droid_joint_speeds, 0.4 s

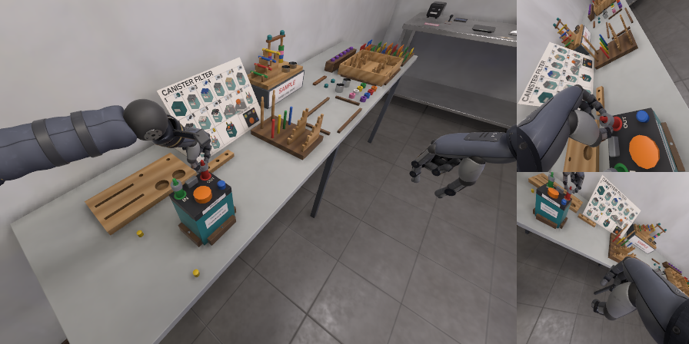R joints 111 101 -93 127 101 -70 -5, 385 -369 292, 0 0 -100, 85 52 0, 17, tips 15 24 124, 15 70 125, 7 43 74, -10 40 66, -22 39 60. L joints 92 40 -94 102 67 -58 43, 584 100 202, -1 0 -100, -89 45 1, 11, tips 15 -28 124, 15 -65 125, 7 -44 65, -10 -41 58, -22 -40 53. Torso joints 771. Base. Head -6 46. Camera 130 -7 623, 69 -7 -72, -10 -99 0

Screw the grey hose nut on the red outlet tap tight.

[0.00, 0.00, 0.00, 0.00, 0.00, 0.00, 0.01, 0.82, 0.000, 0.000, 0.000, 0.000, 0.000, 0.000, 0.000, 0.000, 0.000, 0.000, 0.000, 0.000, 0.000, 0.000, 0.000, -0.18, -0.03, 0.25, -0.53, 1.30, 0.05, -2.44, 1.00, 0.000, -0.003, -0.002, 0.002, 0.007, -0.001, 0.000, -0.002, -0.004, -0.002, -0.002, -0.005, -0.001, -0.003, -0.004, 0.000, 0.000, 0.000, 0.000, 0.00, 0.00]
